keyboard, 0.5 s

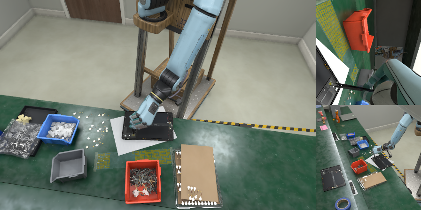R -72 663 390, -75 66 -2, -3 -7 -100, 0, tips 15 40 124, 16 54 125, 7 44 67, -10 41 60, -21 40 55. Camera 765, 4 80 59, 100 -4 0

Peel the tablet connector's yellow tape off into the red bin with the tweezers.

> f1 s2 thumb 1 2 -1 index 0 -2 0 middle 0 0 -1 ring 0 0 -1 little 0 1 -1
